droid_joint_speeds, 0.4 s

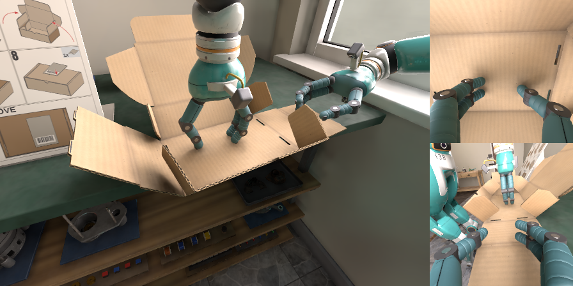R joints 36 59 -25 44 135 -103 -21, 413 -391 844, -3 95 -32, 100 1 -6, 46, tips 0 -32 146, 12 31 147, -12 31 147. L joints 95 -2 -82 54 81 -77 -19, 444 -173 820, 6 -2 -100, 8 100 -1, 54, tips 0 36 146, 12 -35 147, -12 -36 147. Torso joints 471. Base. Head -27 38. Camera 183 -38 1035, 70 -36 -61, -45 -89 0

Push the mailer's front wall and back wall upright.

[0.00, 0.00, 0.00, 0.00, 0.00, 0.00, 0.00, 0.00, 0.000, -0.161, -0.040, 0.000, 0.163, -0.032, 0.000, 0.166, -0.040, 0.00, 0.00, 0.00, 0.00, 0.00, 0.00, 0.00, 0.45, 0.000, 0.000, 0.000, 0.000, 0.000, 0.000, 0.000, 0.000, 0.000, 0.000, 0.000, 0.000, 0.000, 0.00, 0.00]
